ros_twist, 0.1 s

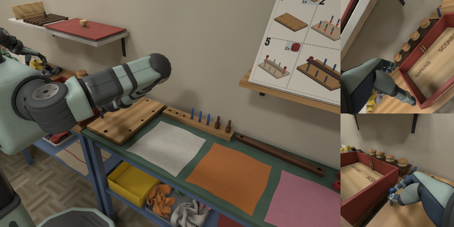R 411 50 85, -16 68 -71, 97 25 2, 2, tips 13 28 105, 13 48 106, 5 38 55, -8 36 49. L 361 423 208, 0 0 -100, -100 0 0, 81, tips 13 10 103, 18 -89 104, 3 -89 105, -11 -90 102. Base. Camera -165 -699 694, 69 44 -58, 55 -84 2

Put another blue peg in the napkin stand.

right_twist: {linear: {x: -0.002, y: 0.000, z: -0.017}, angular: {x: 0.00, y: 0.00, z: 0.00}}
right_gripper: {position: 0.000}
right_thumb: {thumb_x: 0.000, thumb_y: 0.000, thumb_z: 0.000}
right_index: {index_x: 0.000, index_y: 0.000, index_z: 0.000}
right_middle: {middle_x: 0.000, middle_y: 0.000, middle_z: 0.000}
right_ring: {ring_x: 0.000, ring_y: 0.000, ring_z: 0.000}
left_twist: {linear: {x: 0.000, y: 0.000, z: 0.000}, angular: {x: 0.00, y: 0.00, z: 0.00}}
left_gripper: {position: 0.081}
left_thumb: {thumb_x: 0.000, thumb_y: 0.000, thumb_z: 0.000}
left_index: {index_x: 0.000, index_y: 0.000, index_z: 0.000}
left_middle: {middle_x: 0.000, middle_y: 0.000, middle_z: 0.000}
left_ring: {ring_x: 0.000, ring_y: 0.000, ring_z: 0.000}
cmd_vel: {linear: {x: 0.000, y: 0.000}, angular: {z: 0.00}}
